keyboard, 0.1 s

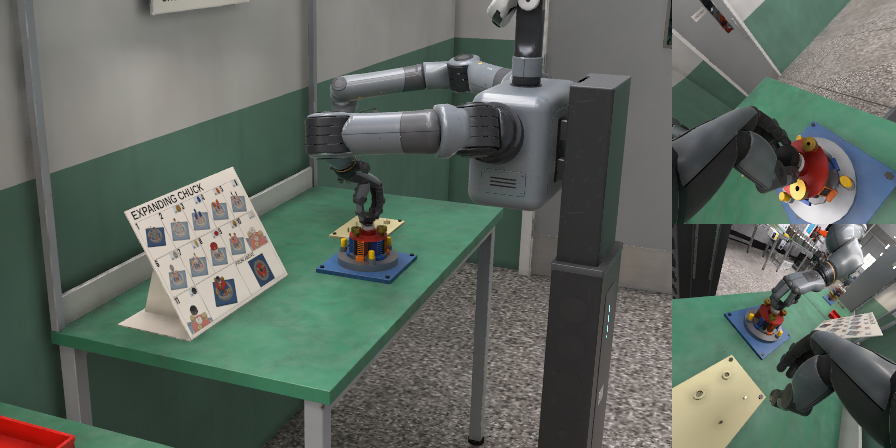R 28 641 2439, 0 100 0, -12 0 -99, 28, tips 17 25 123, 26 69 125, 6 70 124, -13 40 66. L 81 676 2185, 1 100 -1, -64 0 -76, 30, tips 18 -23 123, 26 -70 125, 6 -69 124, -14 -43 57. Base. Camera 813, 0 31 95, 100 0 0

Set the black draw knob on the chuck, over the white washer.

L> d1 e7 x15
